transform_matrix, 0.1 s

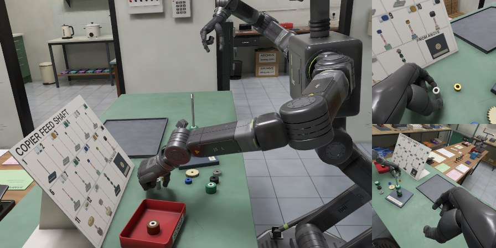R 377 -193 337, -17 39 -91, 92 40 0, 26, tips 15 18 124, 15 75 125, 6 44 74, -10 40 66, -21 39 59. L 552 329 22, -5 -42 -91, -99 13 0, 16, tips 15 -25 125, 16 -69 126, 6 -43 75, -10 -40 66, -21 -39 60. Base. Camera 364 1199 540, 10 -93 -35, -99 -8 -6
right matrix: -0.359 0.918 -0.169 0.377 0.833 0.396 0.386 -0.193 0.421 -0.002 -0.907 0.337; gripper: 0.026; thumb: 0.015 0.018 0.124; index: 0.015 0.075 0.125; middle: 0.006 0.044 0.074; ring: -0.010 0.040 0.066; little: -0.021 0.039 0.059
left matrix: -0.120 -0.991 -0.055 0.552 -0.898 0.132 -0.421 0.329 0.424 -0.001 -0.906 0.022; gripper: 0.016; thumb: 0.015 -0.025 0.125; index: 0.016 -0.069 0.126; middle: 0.006 -0.043 0.075; ring: -0.010 -0.040 0.066; little: -0.021 -0.039 0.060
base: 0.000 0.000 0.000

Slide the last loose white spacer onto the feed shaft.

right matrix: -0.359 0.918 -0.169 0.377 0.833 0.396 0.385 -0.193 0.421 -0.003 -0.907 0.337; thumb: 0.016 0.018 0.124; ring: -0.010 0.040 0.065; little: -0.021 0.040 0.059
left matrix: -0.120 -0.991 -0.053 0.552 -0.898 0.132 -0.419 0.329 0.423 -0.002 -0.906 0.022; gripper: 0.005; thumb: 0.015 -0.034 0.125; index: 0.016 -0.059 0.126; middle: 0.006 -0.043 0.074; little: -0.021 -0.039 0.059
